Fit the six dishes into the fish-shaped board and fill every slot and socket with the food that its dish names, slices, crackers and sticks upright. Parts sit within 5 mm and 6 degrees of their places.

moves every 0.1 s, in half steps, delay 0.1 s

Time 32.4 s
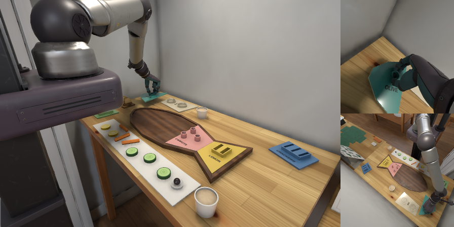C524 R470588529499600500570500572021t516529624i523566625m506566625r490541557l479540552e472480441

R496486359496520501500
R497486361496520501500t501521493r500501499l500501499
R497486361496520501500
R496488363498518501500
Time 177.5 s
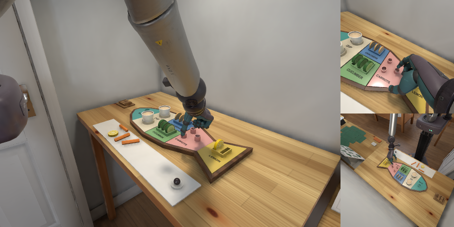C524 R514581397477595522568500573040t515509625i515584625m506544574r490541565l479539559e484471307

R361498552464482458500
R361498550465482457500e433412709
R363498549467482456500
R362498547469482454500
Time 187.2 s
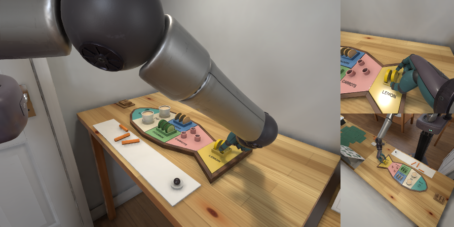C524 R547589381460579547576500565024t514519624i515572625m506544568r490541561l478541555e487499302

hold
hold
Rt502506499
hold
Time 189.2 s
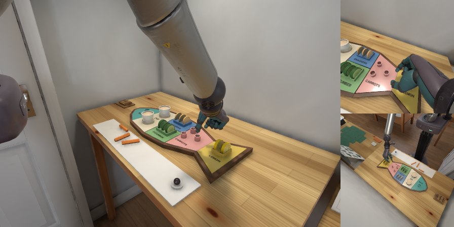C524 R528578392472590533576500565017t515524624i515568625m506543573r490540565l479539559e483470306

R373496571460500466500e449390707
R376496570460500466500e430412712
R379496567460500466500e414436705
R379498567460500466500e396456701
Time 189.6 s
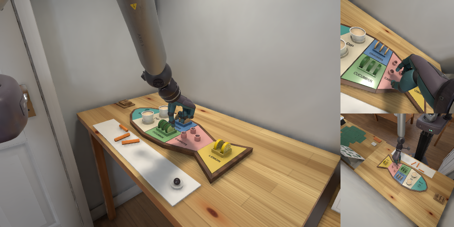C524 R504578405494600507576500565018t515524624i515570625m506543574r490540566l479539560e476451338

R376498568460500466500e381474694
R374500571458500466500e371494680
R373502571458500466500e374512658
R373504571458500466500e381532636
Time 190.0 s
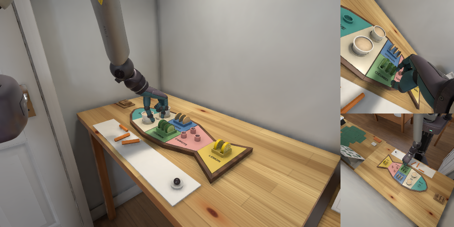C524 R484578416514598484576500565018t515524624i515570625m506543574r490540566l479539560e458445371

R372504569458500466500
R371506568458500466500
R373506567461500467500
R385512558464500470500
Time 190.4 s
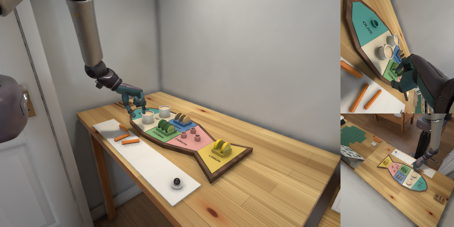C524 R463578428534586461576500565018t515524624i515570625m506543574r490540566l479539560e438451393

R403520550470500475500
R431532533479500482500
R456540520485500488500
R477546508
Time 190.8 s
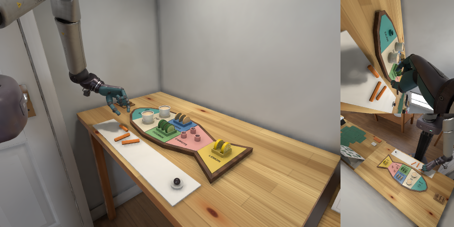C524 R446580437546570446576501565018t515524624i515570625m506543574r490540566l479539560e423465405

R491548503497500497500
R497536499
R499518498
hold
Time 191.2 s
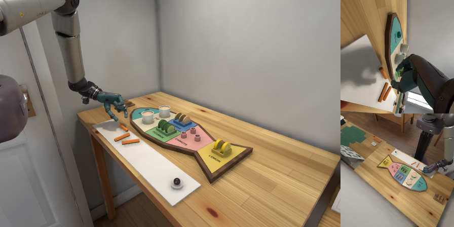C524 R443588438548567443576501565018t515524624i515570625m506543574r490540566l479539560e419474409

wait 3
R501498497
R502498495
hold
hold
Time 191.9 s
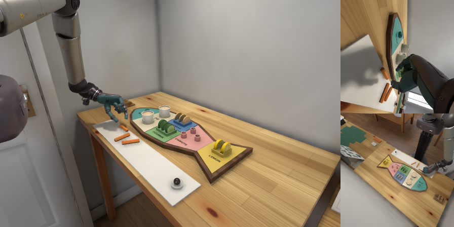C524 R443589438548567443576501565018t515524624i515570625m506543574r490540566l479539560e419475409

hold
R499520498
R499540498501500497500
R499550498
R499544496t500503500i500497500
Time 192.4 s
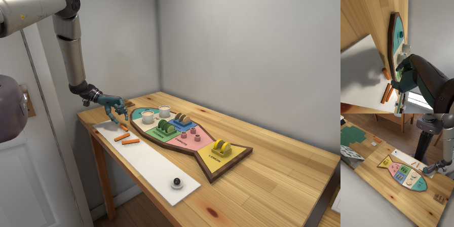C524 R443592438548567443576500565018t515524624i515570625m506543574r490540566l479539560e419477410

R501530496t501503500i501497500m500500499r500500499l500500499
R501518496i500496500m499500500r500500499l501500500
R501510497t500503500i500496500m500500501r500501500
Ri500496500m500500501r500500501l500500501
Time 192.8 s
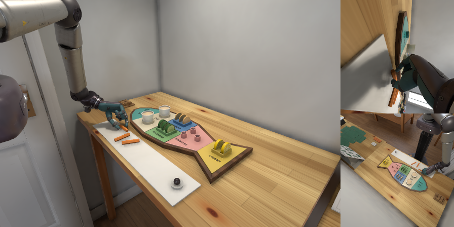C524 R443598438549567444576500565014t515527624i516567625m506543574r490540566l479539559e418483411

Rt500503500i500496500
Ri500496500
Rt500503500i500496500
Rt500503500i500496500
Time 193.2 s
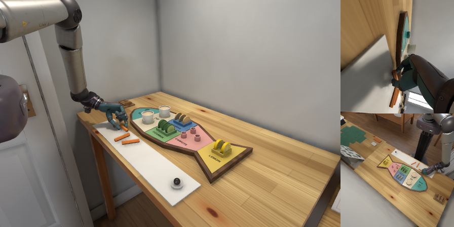C524 R443599438549567444576500565009t515529624i515563625m506543574r490540566l478539560e418484411

Rt500503500i500495500
Rt501503500
Rt501499501i500499500
Rt501503499i501495498m500500499r500500499l501500499
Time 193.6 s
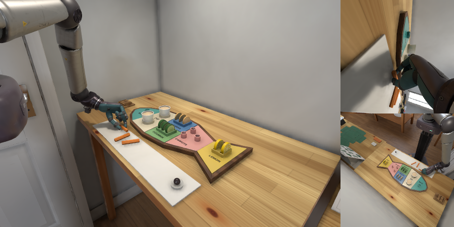C524 R443599438549567444576500565005t514531624i516559626m506543575r490540566l478539560e418484411

Rt501506498i501493497m500500497r500500497l501500497
hold
Rt501507498i501493498m500500497r500500497l501500497
Rm500500497r500500497l500500497
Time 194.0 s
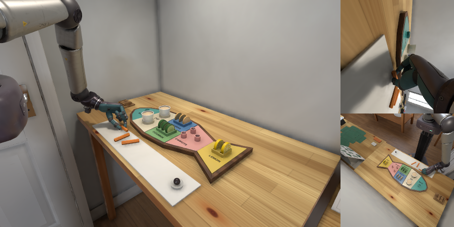C524 R443599438549567444576500565004t515532624i516558625m506543572r490540564l479539558e418484411

Rm500500497r500500497
Rm500500497r500500497l500500498
R499496498m500500497r500500497l500501498
R499490498
